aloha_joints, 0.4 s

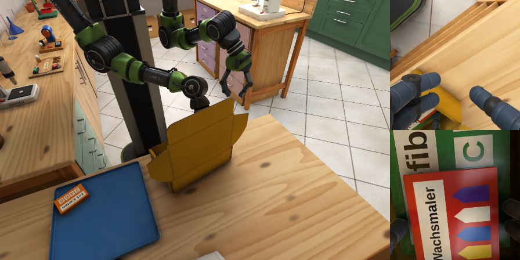R joints -46 22 62 -32 -58 -136, 513 132 813, 1 -12 -99, -99 -17 1, 98, tips 0 -58 145, 12 56 147, -12 58 147. L joints 13 -13 128 -16 -77 -142, 428 313 957, 13 -12 -98, 65 76 0, 29, tips 0 23 145, 12 -23 147, -12 -23 147. Torso joints 698. Base. Camera 994 -71 1407, -68 26 -69, 39 92 -5
[0.228, -0.229, 2.241, -0.283, -1.349, -2.475, 0.23, 0.000, 0.023, 0.145, 0.012, -0.023, 0.147, -0.012, -0.023, 0.147, -0.796, 0.391, 1.081, -0.556, -1.009, -2.370, 0.78, 0.000, -0.058, 0.145, 0.012, 0.056, 0.147, -0.012, 0.058, 0.147, 0.698, 0.000, 0.000, 0.000]

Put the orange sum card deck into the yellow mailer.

[0.228, -0.229, 2.241, -0.283, -1.349, -2.475, 0.23, 0.000, 0.024, 0.145, 0.012, -0.023, 0.147, -0.012, -0.022, 0.147, -0.794, 0.374, 1.196, -0.528, -1.091, -2.429, 0.77, 0.000, -0.058, 0.145, 0.012, 0.056, 0.147, -0.012, 0.057, 0.147, 0.698, 0.000, 0.000, 0.000]
